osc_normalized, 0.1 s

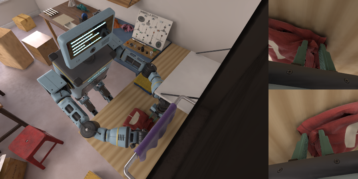R 605 -63 822, -25 32 -91, -97 -11 23, 26. L 589 78 819, -22 -33 -92, 98 -4 -22, 26. Base. Camera 813 -345 1854, -39 43 -81, 77 63 -4

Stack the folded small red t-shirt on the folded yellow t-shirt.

[0.035, -0.002, 0.019, 0.003, -0.056, -0.017, 0.54, 0.037, 0.000, 0.017, -0.001, -0.054, 0.025, 0.52, 0.000, 0.000, 0.000]
